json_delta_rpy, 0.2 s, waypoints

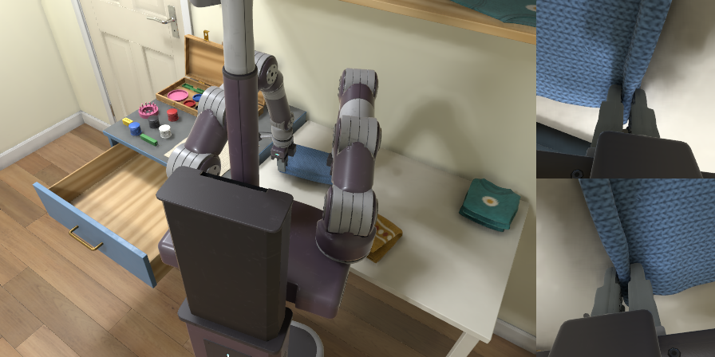R 489 -104 785, 10 -1 -99, 99 -3 10, 11. L 496 105 785, 11 0 -99, -99 3 -11, 10. Base. Camera -556 -230 1751, 69 26 -68, 35 -94 0

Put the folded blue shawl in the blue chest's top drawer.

{"right": {"position": {"x": 6.5, "y": -0.7, "z": 17.8}, "rotation": {"roll": 0.0, "pitch": 0.1, "yaw": -0.1}, "grip": 0.07}, "left": {"position": {"x": 7.6, "y": -0.3, "z": 17.6}, "rotation": {"roll": 0.1, "pitch": 0.1, "yaw": 0.0}, "grip": 0.06}, "base": {"forward": 0.2, "left": 0.0, "turn_left": 0.0}}
